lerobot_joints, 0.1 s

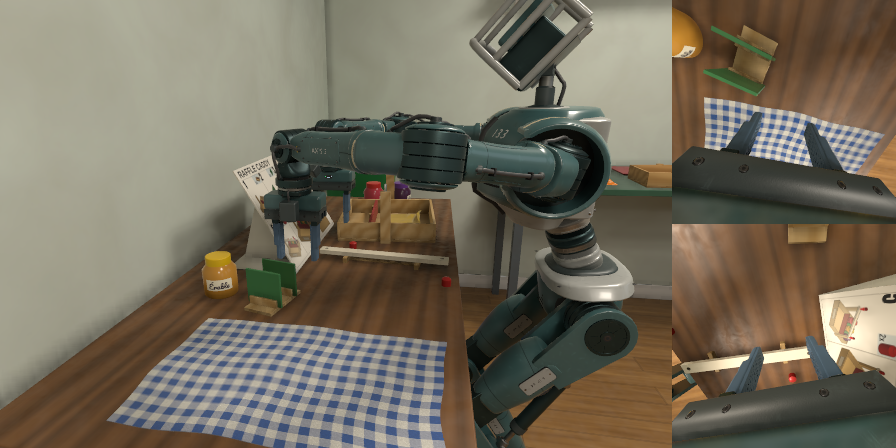R joints 95 5 -88 70 94 -93 -23, 501 32 943, 0 2 -100, 100 -3 0, 60. L joints 107 50 -105 88 101 -88 -55, 511 287 944, 1 0 -100, -100 3 -1, 60. Torso joints 325. Base. Camera 251 1046 1248, 22 -93 -30, -97 -22 -3
{"right_j1.pos": 94.8, "right_j2.pos": 5.0, "right_j3.pos": -87.6, "right_j4.pos": 70.2, "right_j5.pos": 94.1, "right_j6.pos": -93.3, "right_j7.pos": -22.9, "right_grip.pos": 54, "left_j1.pos": 106.8, "left_j2.pos": 49.6, "left_j3.pos": -105.2, "left_j4.pos": 88.2, "left_j5.pos": 100.6, "left_j6.pos": -87.6, "left_j7.pos": -54.5, "left_grip.pos": 54, "t1.pos": 325.1, "forward.pos": 0.0, "left.pos": 0.0, "turn_left.pos": 0.0}

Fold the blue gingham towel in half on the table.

{"right_j1.pos": 94.8, "right_j2.pos": 5.0, "right_j3.pos": -87.6, "right_j4.pos": 70.4, "right_j5.pos": 94.1, "right_j6.pos": -93.3, "right_j7.pos": -22.8, "right_grip.pos": 54, "left_j1.pos": 106.9, "left_j2.pos": 49.6, "left_j3.pos": -105.2, "left_j4.pos": 88.3, "left_j5.pos": 100.6, "left_j6.pos": -87.6, "left_j7.pos": -54.4, "left_grip.pos": 54, "t1.pos": 325.1, "forward.pos": -4.4, "left.pos": 30.7, "turn_left.pos": -0.1}
